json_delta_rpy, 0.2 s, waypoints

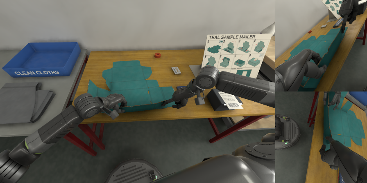R 317 -347 55, -24 -28 -93, 60 71 -37, 0, tips 31 82 91, 28 142 98, 5 32 73, -8 26 75, -18 27 72. L 407 -45 41, -5 -20 -98, -69 71 -11, 0, tips 25 -43 121, 23 -56 121, 6 -47 112, -12 -105 122, -28 -103 103. Base. Head -17 48. Camera 94 -25 572, 60 -20 -78, -30 -95 2

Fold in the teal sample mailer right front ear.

{"right": {"position": {"x": 31.4, "y": 12.1, "z": 0.0}, "rotation": {"roll": -0.1, "pitch": -0.3, "yaw": -0.1}, "thumb": {"thumb_x": -0.1, "thumb_y": 0.0, "thumb_z": 0.1}, "index": {"index_x": -1.0, "index_y": 2.0, "index_z": -1.0}, "middle": {"middle_x": 0.0, "middle_y": 3.0, "middle_z": -4.0}, "ring": {"ring_x": -1.0, "ring_y": 2.0, "ring_z": -4.0}, "little": {"little_x": 2.0, "little_y": 2.0, "little_z": -4.0}}, "left": {"position": {"x": -1.2, "y": 0.6, "z": -6.5}, "rotation": {"roll": 0.4, "pitch": 0.5, "yaw": 0.2}, "thumb": {"thumb_x": -1.2, "thumb_y": -30.6, "thumb_z": -19.8}, "index": {"index_x": -2.0, "index_y": 13.7, "index_z": -6.4}, "middle": {"middle_x": -1.8, "middle_y": 9.9, "middle_z": -7.1}, "ring": {"ring_x": 0.1, "ring_y": 0.1, "ring_z": 0.0}, "little": {"little_x": -0.1, "little_y": -0.4, "little_z": -0.2}}, "head": {"pan": 0.1, "tilt": 0.0}}
